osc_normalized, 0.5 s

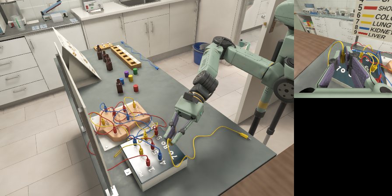R 788 -53 131, 86 36 -36, 39 -92 2, 13. Base. Camera 1032 283 611, -35 -71 -60, -87 49 -7

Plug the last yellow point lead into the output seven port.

[0.008, -0.006, -0.154, 0.004, -0.004, -0.010, 0.81, 0.000, 0.000, 0.000]
